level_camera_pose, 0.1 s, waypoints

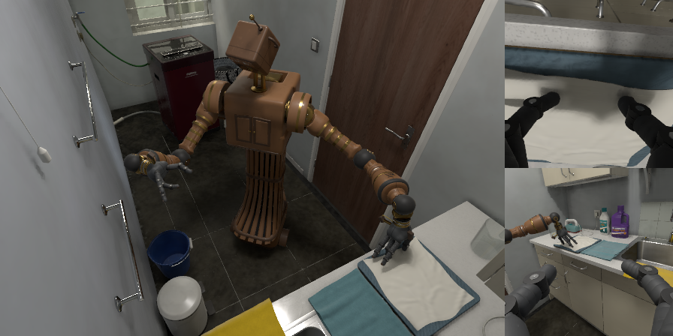R -276 770 793, 92 0 -40, -40 0 -92, 70, tips 0 -44 145, 23 102 129, 0 43 147, -23 103 129. L 584 1049 645, 12 96 -25, 90 0 44, 62, tips 0 41 145, 23 -103 129, 0 -39 146, -23 -103 129. Camera 1998, -1 67 74, 100 1 0
R431692448592500460460500408070t500500500i500500500m500500500r500500500 L646762411512596475590500544062t500500500i500500500m500500500r500500500

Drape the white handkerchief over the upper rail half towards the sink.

R431693448591500460460500409071 L646764411512596475589501546064i500500499m500499500r500500499
